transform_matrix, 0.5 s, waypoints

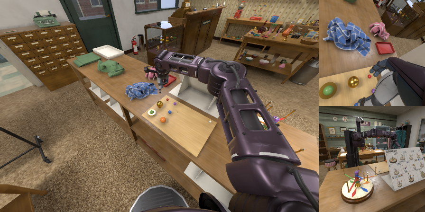R 633 -110 191, -25 6 -97, 94 -22 -26, 60, tips 13 3 104, 20 76 105, 5 75 105, -8 34 56, -18 33 50. Base. Head -10 47. Camera 130 -15 588, 67 -12 -73, -17 -98 0
matrix: 0.228 0.940 -0.253 0.633 0.974 -0.221 0.056 -0.110 -0.003 -0.259 -0.966 0.191; gripper: 0.060; thumb: 0.013 0.003 0.104; index: 0.020 0.076 0.105; middle: 0.005 0.075 0.105; ring: -0.008 0.034 0.056; little: -0.018 0.033 0.050
base: 0.000 0.000 0.000
head: -0.174 0.820

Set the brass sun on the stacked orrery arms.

matrix: 0.248 0.936 -0.251 0.641 0.969 -0.239 0.063 -0.131 -0.001 -0.259 -0.966 0.071; index: 0.020 0.075 0.105; little: -0.018 0.033 0.051
